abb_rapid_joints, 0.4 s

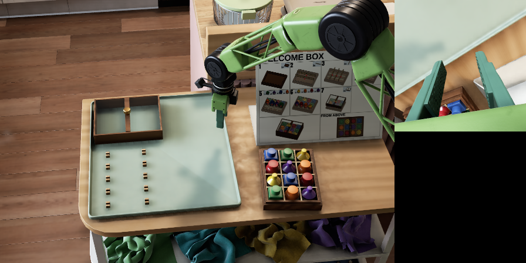R joints 6 42 93 0 45 -25, 908 -92 97, 0 0 -100, 32 -95 0, 45. Torso joints 629. Base. Camera 253 1066 1436, 38 -58 -72, -84 -54 0
MoveAbsJ [6.2,42.0,93.0,-0.1,45.2,-25.0], vmax, fine, tool0;
g_MoveTo 44.6;
Set_torso [628.8];
Set_base [0.0,0.0,0.0];

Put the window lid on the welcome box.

MoveAbsJ [4.2,49.1,76.2,0.0,54.6,-31.8], vmax, fine, tool0;
